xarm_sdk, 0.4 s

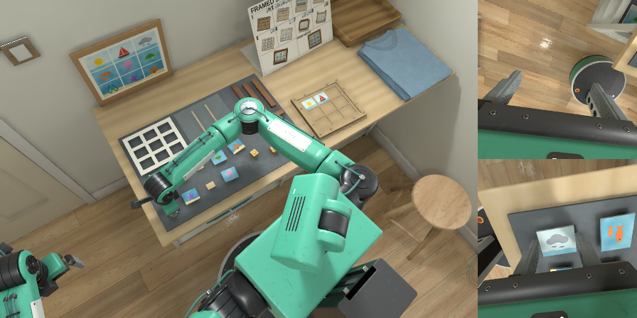R 472 175 30, 0 0 -100, 99 -14 0, 56. L 423 523 266, 0 0 -100, 0 -100 0, 110. Base. Camera 75 247 1188, 29 -30 -91, -67 -74 3
right.set_servo_cartesian([472.5, 175.2, 30.3, 179.8, -0.2, 82.0])
right.set_gripper_position(430)
left.set_servo_cartesian([423.1, 522.6, 266.0, 179.9, 0.1, 0.0])
left.set_gripper_position(850)
base.move(0.0, 0.0, 0.0)

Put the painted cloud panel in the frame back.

right.set_servo_cartesian([471.3, 159.7, 56.3, 179.9, -0.2, 80.5])
right.set_gripper_position(414)
left.set_servo_cartesian([423.0, 522.9, 265.9, 179.9, 0.1, 0.0])
